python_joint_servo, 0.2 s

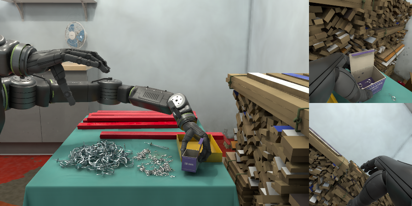R joints 113 16 -92 94 -136 37 -109, 568 152 1012, 50 47 -73, 53 50 68, 81, tips 13 -10 103, 18 89 104, 3 90 105, -11 90 102, -24 88 86. L joints 74 77 -79 66 133 -44 2, 579 493 764, 22 -67 -71, -95 -31 0, 37, tips 13 -12 104, 17 -63 105, 4 -61 105, -11 -59 102, -23 -57 92. Torso joints 467. Camera 1090 -184 1103, -69 70 -21, 71 70 0
right.servo_j([1.977, 0.282, -1.599, 1.635, -2.375, 0.643, -1.908])
right.gripper.move(0.081)
right.move_thumb(0.013, -0.010, 0.103)
right.move_index(0.018, 0.089, 0.104)
right.move_middle(0.003, 0.090, 0.105)
right.move_ring(-0.011, 0.090, 0.102)
right.move_little(-0.024, 0.088, 0.086)
left.servo_j([1.297, 1.345, -1.375, 1.153, 2.314, -0.772, 0.027])
left.gripper.move(0.037)
left.move_thumb(0.013, -0.012, 0.104)
left.move_index(0.017, -0.063, 0.105)
left.move_middle(0.004, -0.061, 0.105)
left.move_ring(-0.011, -0.059, 0.102)
left.move_little(-0.023, -0.057, 0.092)
torso.move(0.467)

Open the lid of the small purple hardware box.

right.servo_j([1.976, 0.282, -1.600, 1.634, -2.375, 0.642, -1.909])
right.move_thumb(0.013, -0.010, 0.104)
left.servo_j([1.303, 1.339, -1.422, 1.144, 2.355, -0.744, -0.011])
left.gripper.move(0.022)
left.move_thumb(0.013, -0.028, 0.102)
left.move_index(0.018, -0.054, 0.103)
left.move_middle(0.004, -0.055, 0.104)
left.move_ring(-0.010, -0.059, 0.102)
